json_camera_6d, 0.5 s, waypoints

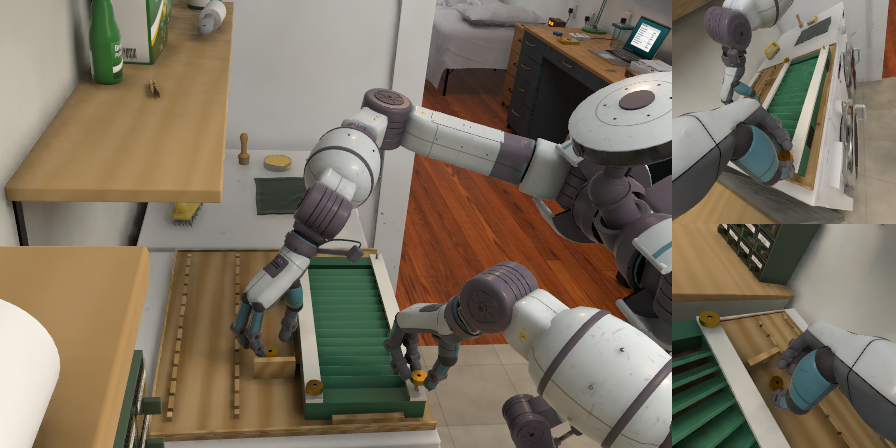R -119 207 1211, -8 88 48, -80 24 -56, 39, tips 21 29 153, 34 88 155, 9 88 155. L 138 243 1094, -7 88 48, 72 38 -58, 19, tips 21 -36 154, 34 -75 154, 9 -77 154. Base. Camera 825, 7 -87 -48
{"right": {"position": [-0.119, 0.207, 1.211], "rotation": [0.601, 0.422, -0.679, -0.796, 0.235, -0.558], "gripper": 0.039, "thumb": [0.021, 0.029, 0.153], "index": [0.034, 0.088, 0.155], "middle": [0.009, 0.088, 0.155]}, "left": {"position": [0.138, 0.243, 1.094], "rotation": [0.692, -0.300, 0.657, 0.719, 0.376, -0.585], "gripper": 0.019, "thumb": [0.021, -0.036, 0.154], "index": [0.034, -0.075, 0.154], "middle": [0.009, -0.077, 0.154]}, "base": [0.000, 0.000, 0.000]}

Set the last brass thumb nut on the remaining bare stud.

{"right": {"position": [-0.120, 0.226, 1.218], "rotation": [0.607, 0.412, -0.680, -0.792, 0.240, -0.561], "gripper": 0.039, "thumb": [0.021, 0.028, 0.153], "index": [0.034, 0.088, 0.155], "middle": [0.009, 0.088, 0.155]}, "left": {"position": [0.138, 0.243, 1.094], "rotation": [0.692, -0.300, 0.657, 0.719, 0.376, -0.585], "gripper": 0.005, "thumb": [0.022, -0.046, 0.151], "index": [0.033, -0.070, 0.153], "middle": [0.009, -0.074, 0.153]}, "base": [0.000, 0.000, 0.000]}
